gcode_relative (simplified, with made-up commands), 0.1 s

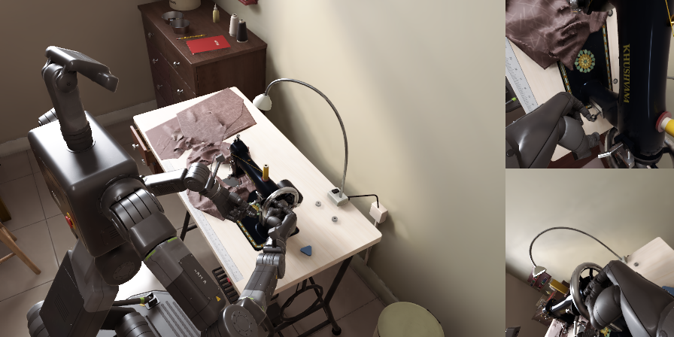R 439 -220 963, 26 97 -1, 97 -26 0, 0, tips 21 44 80, 17 52 126, 6 44 75, -10 40 66, -22 38 60. L 407 -157 892, 41 -89 -21, -22 -32 92, 13, tips 15 -27 124, 15 -67 126, 6 -43 74, -10 -40 66, -21 -39 60. Base. Camera -204 -904 1967, 47 57 -67, 77 -63 0

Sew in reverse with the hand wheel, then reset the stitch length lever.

T1 G91 G1 X9.8 Y-1.9 Z-17.1
T1 M100 (index) 0.5 -0.9 -0.6
T2 G91 G1 X-0.6 Y0.0 Z0.3 A0.0 B0.0 C0.0 S0.0
